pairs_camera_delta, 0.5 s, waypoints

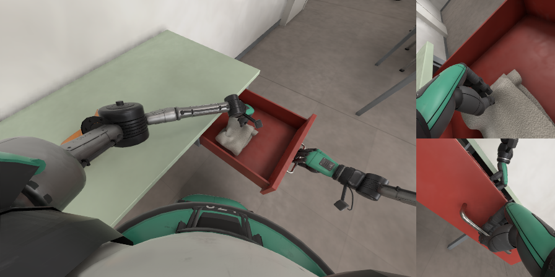R 378 97 602, -19 6 98, -71 -70 -9, 0, tips 14 39 124, 20 50 125, 4 47 124, -13 53 122, -27 49 109. L 172 -76 681, 1 48 88, -70 63 -34, 1, tips 18 -35 124, 21 -52 126, 4 -50 127, -12 -47 122, -28 -49 110. Base. Head 9 54. Camera 1277, -2 -48 -88

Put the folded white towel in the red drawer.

R: position x=+1 y=-1 z=+0 rotation rx=+0.1 ry=+0.1 rz=-0.1 thumb thumb_x=+0 thumb_y=+15 thumb_z=-6 index index_x=-1 index_y=-9 index_z=-3 middle middle_x=+0 middle_y=-2 middle_z=-1 ring ring_x=+0 ring_y=-2 ring_z=-1 | L: position x=+1 y=+0 z=+9 rotation rx=-0.1 ry=-0.6 rz=-1.1 grip=-1 thumb thumb_x=+3 thumb_y=-44 thumb_z=-24 index index_x=-3 index_y=+28 index_z=-15 middle middle_x=+2 middle_y=+16 middle_z=-9 ring ring_x=-1 ring_y=+0 ring_z=+0 little little_x=+0 little_y=+0 little_z=+0 | base forward=+0 left=+0 turn_left=+0.0
